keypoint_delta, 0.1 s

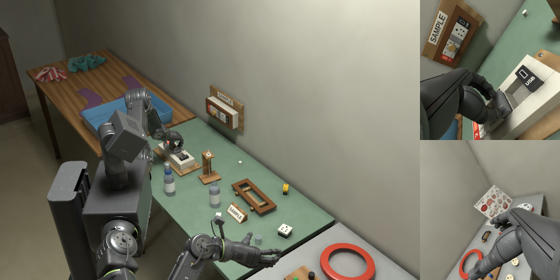R 115 973 913, 59 37 72, 75 9 -66, 81, tips 13 -10 103, 18 89 104, 3 90 105, -11 90 102, -24 88 86. L -219 1298 1874, -6 97 25, -82 10 -57, 21, tips 12 -22 104, 19 -54 104, 5 -56 105, -9 -34 55, -17 -33 50. Base. Camera 1378, -2 56 83, 100 4 0

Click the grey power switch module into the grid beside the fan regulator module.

R500499503501502499501501499 L501517501495501496503501501t501500500i501497501m500500500r500500500l500500500 B500500500
